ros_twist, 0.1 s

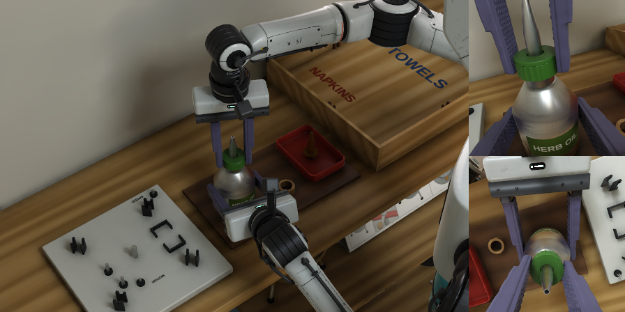R 557 -40 958, 0 0 -100, 81 59 0, 43. L 559 -42 877, 71 -60 -37, -65 -76 0, 79. Base. Camera 48 831 2013, 35 -60 -72, -88 -47 -3

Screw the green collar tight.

right_twist: {linear: {x: -0.002, y: 0.000, z: -0.004}, angular: {x: 0.02, y: 0.02, z: -2.18}}
right_gripper: {position: 0.033}
left_twist: {linear: {x: 0.000, y: 0.000, z: 0.000}, angular: {x: 0.00, y: 0.00, z: 0.00}}
left_gripper: {position: 0.069}
cmd_vel: {linear: {x: 0.000, y: 0.000}, angular: {z: 0.00}}
